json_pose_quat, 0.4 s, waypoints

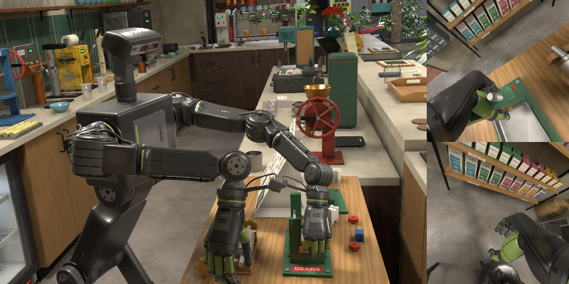R 562 -350 217, 12 24 -96, -8 -97 -25, 44, tips 15 17 124, 21 76 126, 4 76 125, -12 77 122, -27 78 109. L 582 35 62, -16 17 -97, -31 93 22, 23, tips 14 -5 126, 20 -43 119, 4 -45 117, -11 -44 113, -23 -47 103. Base. Camera 964 -1132 767, -47 83 -28, 88 48 -7
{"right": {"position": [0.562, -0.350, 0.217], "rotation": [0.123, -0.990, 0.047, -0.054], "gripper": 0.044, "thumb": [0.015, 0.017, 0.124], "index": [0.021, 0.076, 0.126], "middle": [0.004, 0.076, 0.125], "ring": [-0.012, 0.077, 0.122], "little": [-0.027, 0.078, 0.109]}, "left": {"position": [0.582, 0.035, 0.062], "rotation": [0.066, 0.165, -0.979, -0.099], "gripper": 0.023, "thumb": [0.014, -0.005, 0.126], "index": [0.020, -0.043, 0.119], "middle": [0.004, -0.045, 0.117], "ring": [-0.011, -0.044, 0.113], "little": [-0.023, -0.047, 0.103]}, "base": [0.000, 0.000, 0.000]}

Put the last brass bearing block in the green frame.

{"right": {"position": [0.562, -0.349, 0.218], "rotation": [0.122, -0.990, 0.047, -0.054], "index": [0.021, 0.077, 0.126], "middle": [0.004, 0.077, 0.125], "little": [-0.027, 0.079, 0.109]}, "left": {"position": [0.582, 0.035, 0.059], "gripper": 0.010, "thumb": [0.015, -0.005, 0.126], "index": [0.021, -0.053, 0.124], "middle": [0.004, -0.054, 0.124], "ring": [-0.012, -0.066, 0.122], "little": [-0.028, -0.068, 0.109]}}
